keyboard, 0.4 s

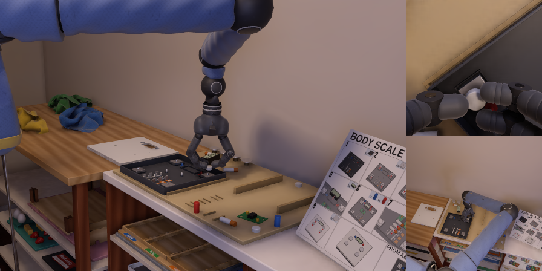R 29 535 1619, -3 100 0, -100 -3 4, 9, tips 0 -17 158, 15 15 160, -15 13 160. Base. Camera 588, 0 26 97, 100 -2 0

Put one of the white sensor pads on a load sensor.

> a1 f16 w2 x2
